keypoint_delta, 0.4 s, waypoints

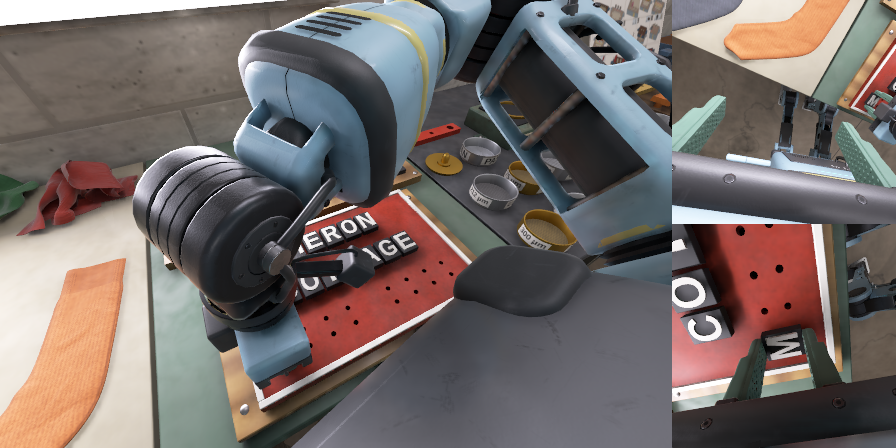R -65 324 105, -1 100 0, 45 0 -89, 37. L -303 37 -31, 0 100 0, 79 0 61, 110. Base. Head -38 48. Camera 1171, 0 74 67, 100 0 0

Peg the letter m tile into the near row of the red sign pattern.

R501505500504500491496500509 L500500500 B500500500
